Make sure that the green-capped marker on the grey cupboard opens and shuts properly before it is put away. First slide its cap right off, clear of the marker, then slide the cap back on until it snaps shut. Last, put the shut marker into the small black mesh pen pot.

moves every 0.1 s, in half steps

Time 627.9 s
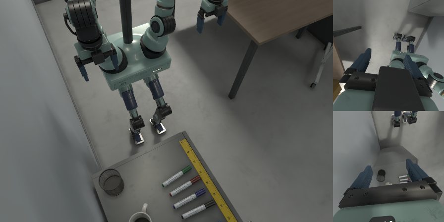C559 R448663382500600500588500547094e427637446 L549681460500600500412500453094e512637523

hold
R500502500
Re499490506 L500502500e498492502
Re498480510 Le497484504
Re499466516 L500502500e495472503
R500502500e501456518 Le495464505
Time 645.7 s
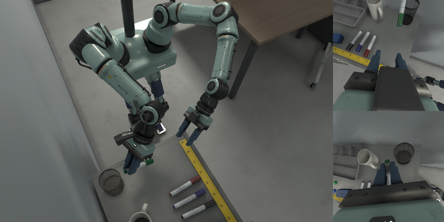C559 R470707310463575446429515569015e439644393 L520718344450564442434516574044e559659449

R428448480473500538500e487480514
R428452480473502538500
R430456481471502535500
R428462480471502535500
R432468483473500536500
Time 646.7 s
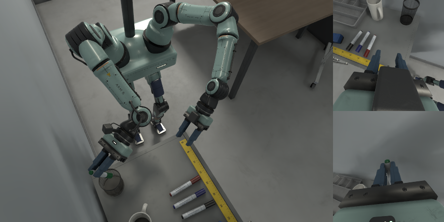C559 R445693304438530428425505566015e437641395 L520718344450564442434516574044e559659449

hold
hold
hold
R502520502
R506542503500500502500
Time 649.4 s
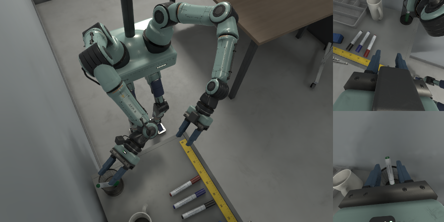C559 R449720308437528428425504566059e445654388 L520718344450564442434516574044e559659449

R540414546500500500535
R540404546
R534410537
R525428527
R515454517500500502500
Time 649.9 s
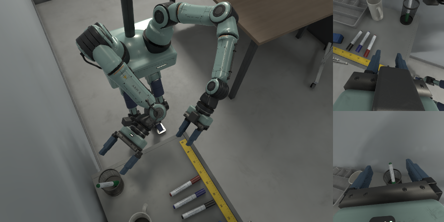C559 R457702316437528428425504566094e445643395 L520718344450564442434516574044e559659449

R508476510
hold
hold
hold
hold
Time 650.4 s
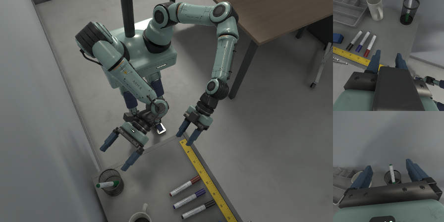C559 R458699317437528427425503566094e444641397 L520718344450564442434516574044e559659449

hold
hold
hold
hold
hold
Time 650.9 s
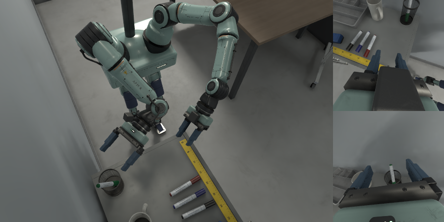C559 R458699317437528427425503566094e445641397 L520718344450564442434516574044e559659449

done
